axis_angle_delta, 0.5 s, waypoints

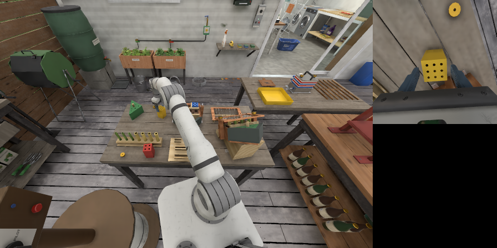R 785 105 101, 0 0 -100, 73 -68 0, 68. Base. Head -17 50. Camera -2 127 789, 62 -19 -76, -29 -96 0

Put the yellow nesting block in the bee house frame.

position: 0.0 0.0 0.0; rotation: -0.33 -0.01 -0.94 0.2; gripper: 4.2
base: 0.1 0.0 0.0
